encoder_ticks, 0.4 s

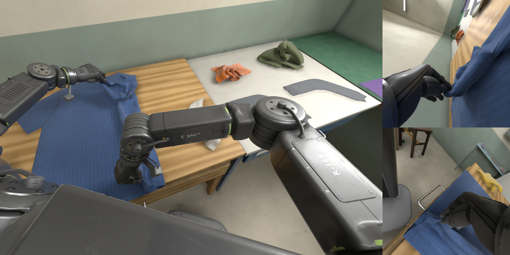R joints 79 -14 -95 100 -93 66 161, 213 208 182, 13 -15 -98, -65 73 -20, 0, tips 10 37 105, 18 43 106, 2 45 106, -11 38 102, -23 40 92. L joints 22 76 -24 72 132 -39 -93, 558 538 221, 56 8 -83, -64 68 -36, 0, tips 11 -49 101, 19 -39 104, 3 -41 106, -11 -38 102, -23 -40 92. Torso joints 660. Base. Head 14 54. Camera 123 21 639, 56 14 -82, 25 -97 0
2946,1889,972,3186,991,2797,3879,0,10,37,105,18,43,106,2,45,106,-11,38,102,-23,40,92,2299,2917,1776,2865,3553,1599,992,0,11,-49,101,19,-39,104,3,-41,106,-11,-38,102,-23,-40,92,660,0,0,2048,2211,2668

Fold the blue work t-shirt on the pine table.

2896,1870,964,3160,954,2792,3872,0,18,71,85,16,23,95,4,34,100,-11,38,102,-23,40,92,2235,2856,1841,2706,3676,1484,780,0,17,-73,85,15,-21,95,4,-29,100,-11,-38,102,-23,-40,92,661,0,0,2048,2212,2668
